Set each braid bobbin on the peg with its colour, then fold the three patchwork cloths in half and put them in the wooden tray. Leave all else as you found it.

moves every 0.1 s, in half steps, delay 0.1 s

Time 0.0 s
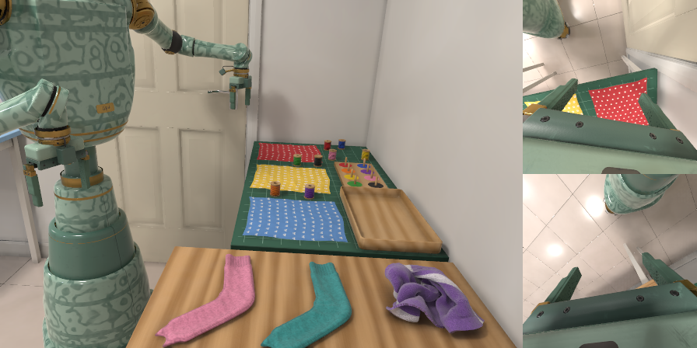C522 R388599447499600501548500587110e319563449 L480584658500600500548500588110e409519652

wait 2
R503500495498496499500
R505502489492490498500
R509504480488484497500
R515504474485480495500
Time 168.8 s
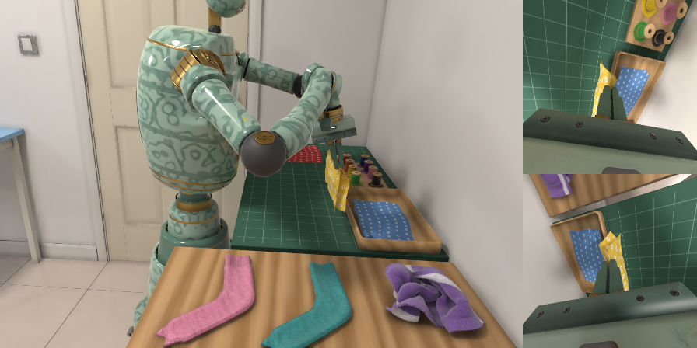C522 R555588481527596498404527505002e502562426 L557588528527596499596473495002e542551600

hold
hold
hold
hold
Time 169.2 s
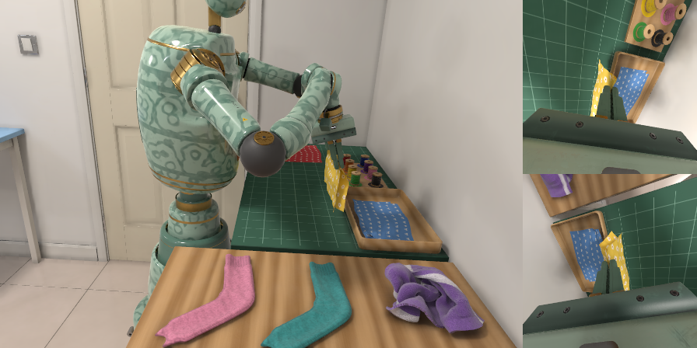C522 R555588481527596498404527505002e502562426 L557588528527596499596473495002e543551600

hold
hold
hold
hold
R506498498500498498500 L506500500500500498500
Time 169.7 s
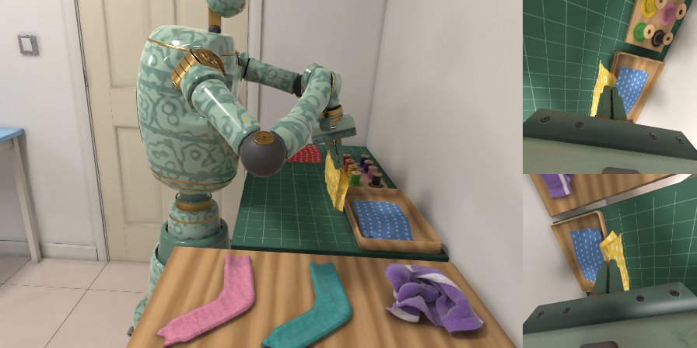C522 R555588481527596498404527505002e502562426 L557588528527596500596473496002e543551600

R516498497500498496500 L516498499498500496500
R530500496500500492500 L528498495498500492500
R540500494499500490500 L540498494500500490500e494518492
R550498493499500486500 L552498493499500486500
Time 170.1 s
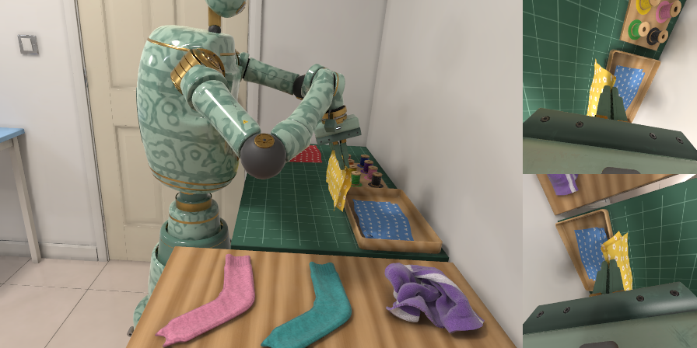C522 R559588480531595498405531505002e503563427 L562588528531595499595469496002e542552599

R560496493499500484500e509532526 L561498491499500484500
R565498491499500482500e508536530 L563496491499502482500
R565498491499500482500e508532530 L563496491499502482500
R563498491499500482500e509528528 L565496489499500482500
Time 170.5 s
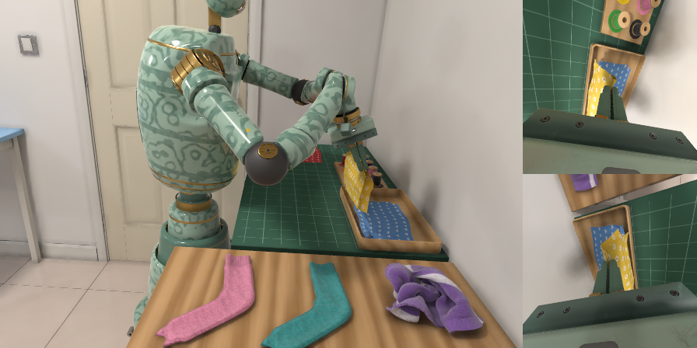C522 R572588479541591498409541504002e505569432 L574588526541591499591459495002e541556597

R565496491499500482500 L565496489499500482500
R565498491501500484500 L563496491497500482500
R563496491501500484500 L563496491497500484500
R563494491499500482500 L563496489499502484500
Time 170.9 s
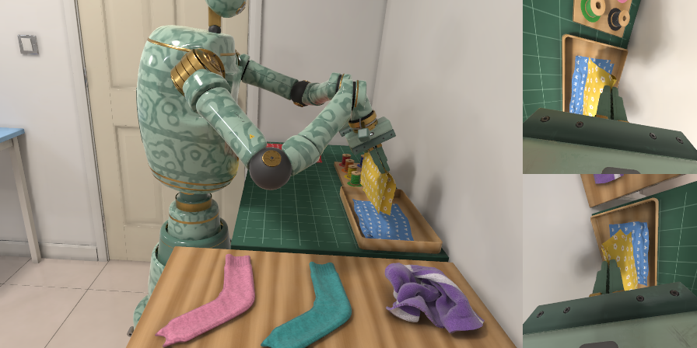C522 R586588477550587498414550504002e507573438 L588588524551586498586449496002e540557594

R565496491499500480500 L565496489499502482500
R563500491499500482500 L563496491497500482500
R560502493499500484500 L561500491497500482500
R558508493499500486500 L559508491499502486500
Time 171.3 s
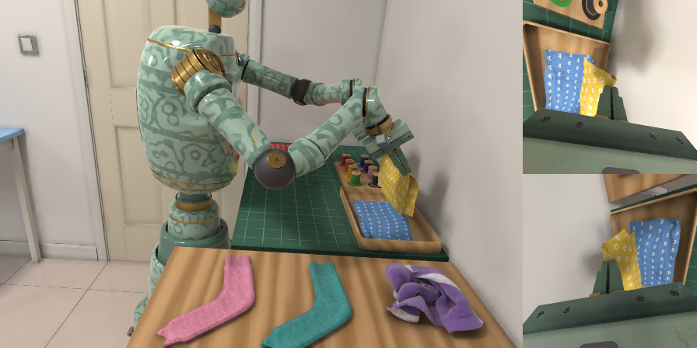C522 R599588475560580497420560503002e510575442 L601588522560580497580440496002e540555590

R554516495500500490500 L554516493
R546520496 L546520494498500496500
R536522500 L536520498
R526518499 L524516497
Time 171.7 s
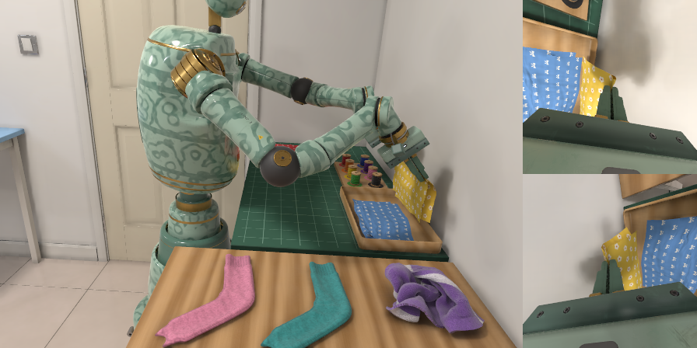C522 R610592474564577497423564503002e513575446 L612592521564577497577436496002e539553585

R516512501 L516512499
R508504500 L508506498
hold
hold
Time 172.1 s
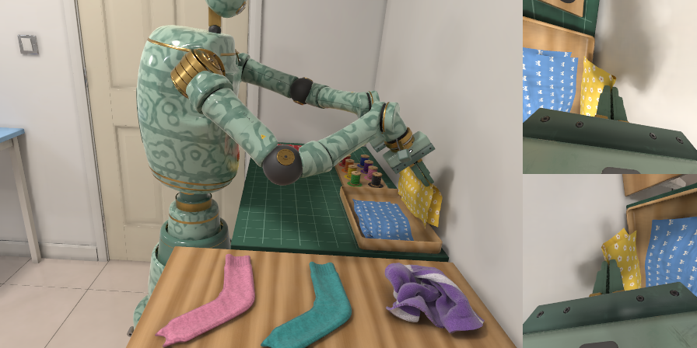C522 R613594474564577498423564503002e515575448 L615594521564577496577436496002e539553583

hold
hold
hold
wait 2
R498502500 L498502500
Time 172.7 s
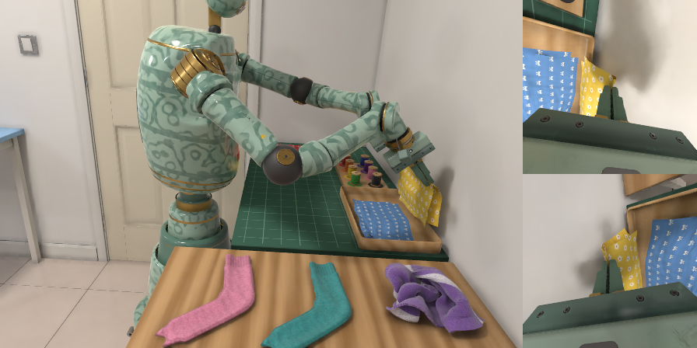C522 R613594474564577498423564503002e515575448 L615594521564577496577436496002e539553583

R498508500 L498506500
R498514500 L498514500
R496516500 L498518500
R494522500 L494522500
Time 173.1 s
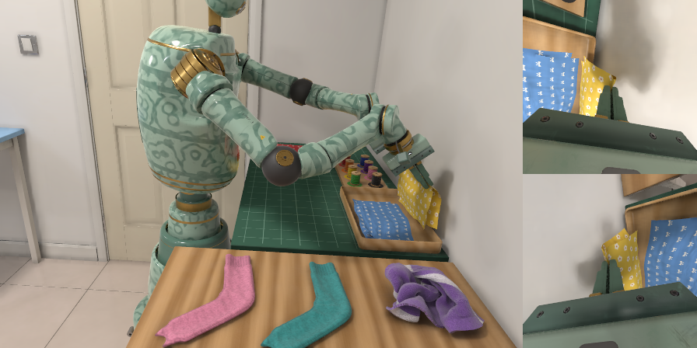C522 R613596474564577497423564503002e514575448 L615596521564577497577436496002e538553582

R490524500 L490524500
R486524499 L486524501
R480520501 L482520503
R476518503 L476518503502500500500
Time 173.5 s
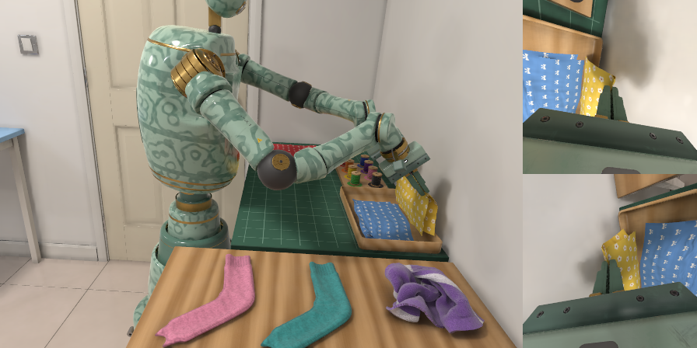C522 R611601473564577497423564503002e512578447 L613601521564577496576436497002e538556583

R476516503 L474518501
R476518501 L476518501
R476518501498502500500 L476518503e499512516
R476518501 L476518503
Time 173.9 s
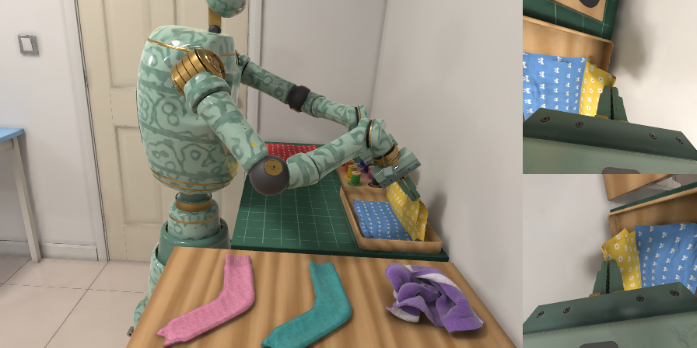C522 R606605474564577497423564504002e507580445 L608605521564577497576436496002e537560586

R476518501500500500500 L476518501
R476518501 L476518501
R474518501 L474518501
R476518503 L474518503
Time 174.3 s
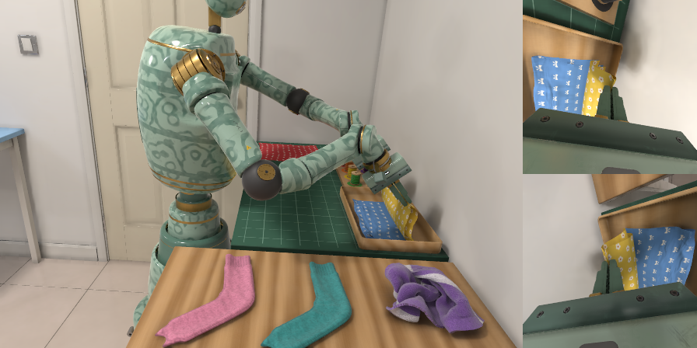C522 R601609474564577497424564504002e503583443 L603609521564577497576436496002e536563588

R476516503 L476518503
R476516501 L476518501
R474518501 L476516501
R474518501 L474518501
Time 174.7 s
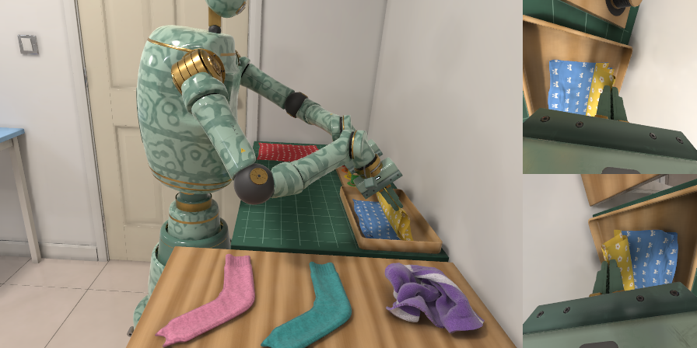C522 R596613474564577497424564504002e499584442 L598613521564577497576436496002e535566590

R476518503 L474518503
R476518501 L476518503
R476516501 L476518501
R476518501e476512499 L476518501
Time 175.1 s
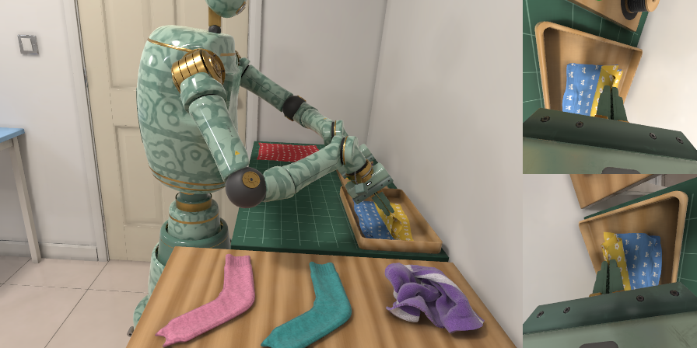C522 R590617474564577497423564504002e494586440 L593617522564577497577436496002e534570592

R478518501 L476518503
R478522503 L478520503
R478522501 L480520501
R482518501 L482518501
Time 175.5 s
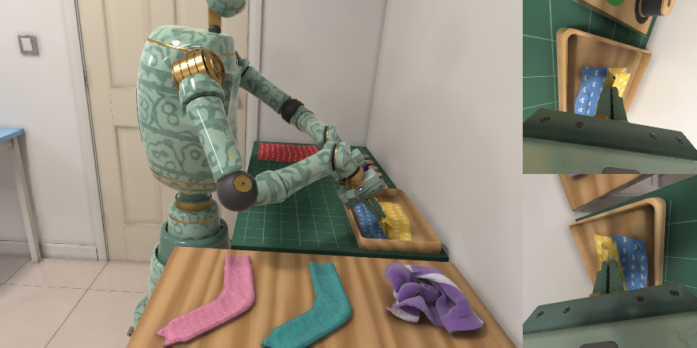C522 R586622475564577497423564504002e490588439 L588621522564577497576436496002e532573593

R484516501 L484516501
R488510501 L488512501
R492508500 L492508500
R496504500
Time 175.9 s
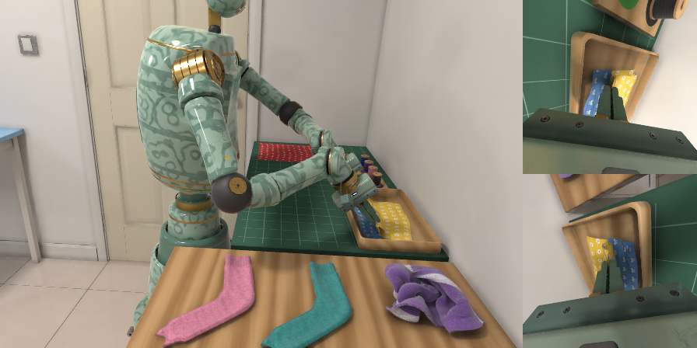C522 R583625475564577497423564504002e486589439 L585625522564577497577436496002e531575594

hold
hold
R492498502 L494498502
R486498501 L492498502
R484498501 L490498501e502498504
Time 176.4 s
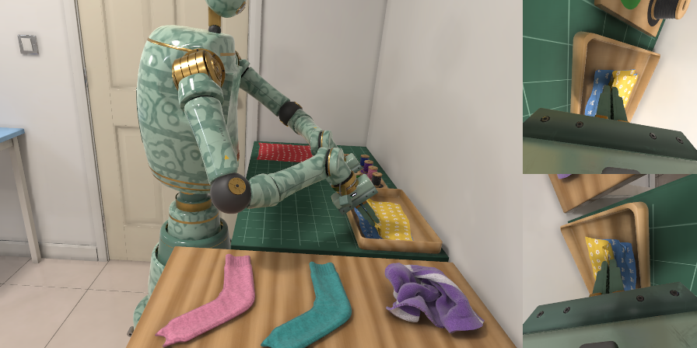C522 R582625475564577497423564504002e486589439 L585625522564577497577436496002e530576594

R484498501500500500512 L492498502500500500512
L494500500
L496500500
hold
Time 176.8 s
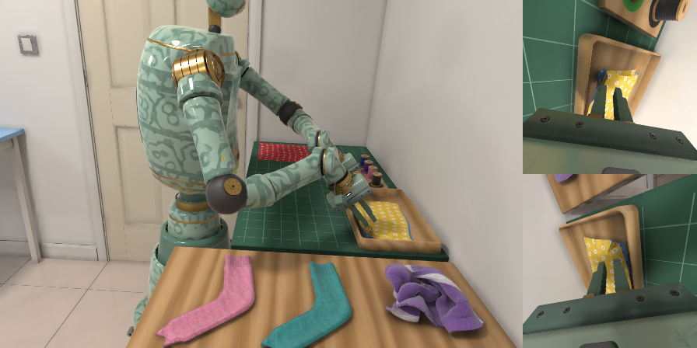C522 R579625475564577497423564504014e484589437 L583625522564577497577436496014e531576594

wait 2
R498498500
R496496500 L498496500
R494492500 L494492502
R490490501 L490490501
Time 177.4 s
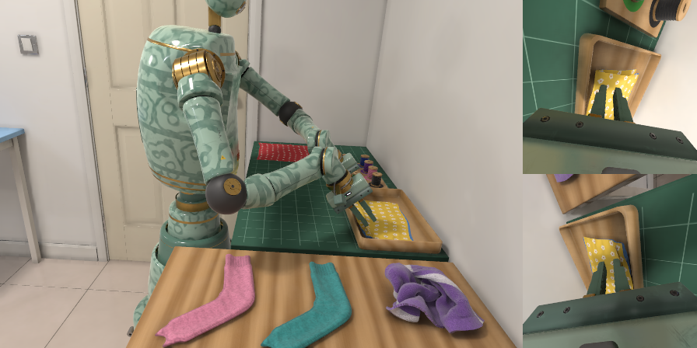C522 R579624475564577497423564504014e483589437 L583624522564577497577436496014e531576594

R488488501 L490488501
R488486501 L488486499
R486482499 L486482501
R482478501 L482478501
